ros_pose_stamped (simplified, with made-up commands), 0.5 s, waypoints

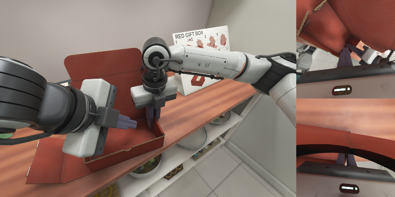R 420 -119 34, 1 0 -100, 8 -100 0, 8. L 374 -37 115, 36 -49 -79, 74 -36 56, 0. Base. Camera 150 -23 394, 74 -21 -64, -28 -96 0
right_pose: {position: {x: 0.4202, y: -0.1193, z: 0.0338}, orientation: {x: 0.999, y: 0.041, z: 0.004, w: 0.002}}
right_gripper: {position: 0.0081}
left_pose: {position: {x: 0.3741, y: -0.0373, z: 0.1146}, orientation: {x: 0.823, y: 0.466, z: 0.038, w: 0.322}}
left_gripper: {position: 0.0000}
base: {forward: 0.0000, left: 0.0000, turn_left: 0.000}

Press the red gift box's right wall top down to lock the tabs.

right_pose: {position: {x: 0.4221, y: -0.1198, z: 0.0258}, orientation: {x: 0.999, y: 0.040, z: -0.001, w: -0.001}}
right_gripper: {position: 0.0086}
left_pose: {position: {x: 0.3773, y: -0.1131, z: 0.1006}, orientation: {x: 0.818, y: 0.407, z: 0.045, w: 0.403}}
